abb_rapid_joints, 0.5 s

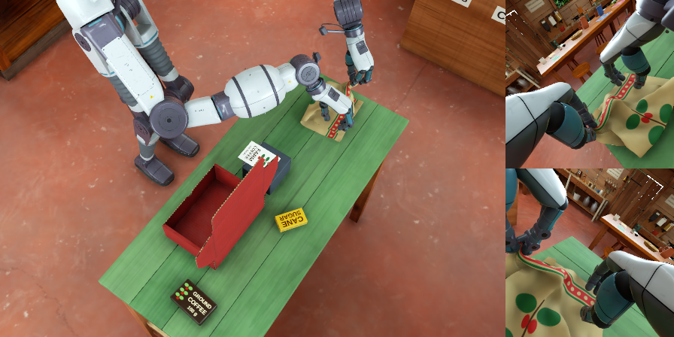R joints 66 11 -61 84 14 -74 52, 781 131 31, 5 1 -100, 99 14 5, 33, tips 21 31 153, 30 84 155, 6 85 154. L joints 91 59 -93 97 58 -39 31, 755 296 63, 0 1 -100, -94 35 1, 0, tips 20 -48 153, 30 -65 155, 7 -64 154. Torso joints 506. Base. Camera 1159 -896 1565, -28 40 -87, 81 58 0
T_ROB_R: MoveAbsJ [65.7,10.5,-61.2,83.9,14.1,-74.0,52.2], vmax, fine, tool0;
T_ROB_R: g_MoveTo 33.1;
T_ROB_R: Set_thumb [21.2,31.2,153.1];
T_ROB_R: Set_index [29.7,84.4,154.7];
T_ROB_R: Set_middle [5.9,85.0,154.4];
T_ROB_L: MoveAbsJ [91.1,58.6,-93.3,97.1,58.5,-39.3,31.1], vmax, fine, tool0;
T_ROB_L: g_MoveTo 0.0;
T_ROB_L: Set_thumb [19.9,-47.6,153.5];
T_ROB_L: Set_index [30.5,-64.9,155.4];
T_ROB_L: Set_middle [6.6,-63.9,154.2];
Set_torso [506.3];
Set_base [0.0,0.0,0.0];

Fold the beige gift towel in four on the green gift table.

T_ROB_R: MoveAbsJ [65.5,10.5,-61.2,83.7,14.0,-73.6,52.2], vmax, fine, tool0;
T_ROB_R: Set_thumb [21.1,30.9,153.1];
T_ROB_R: Set_index [29.7,84.6,154.8];
T_ROB_R: Set_middle [6.0,84.7,154.4];
T_ROB_L: MoveAbsJ [91.1,58.6,-93.3,97.1,58.5,-39.3,31.0], vmax, fine, tool0;
T_ROB_L: Set_thumb [25.0,-81.2,139.0];
T_ROB_L: Set_index [28.7,-42.1,145.4];
T_ROB_L: Set_middle [6.7,-53.6,148.5];
Set_base [0.0,-0.2,0.0];
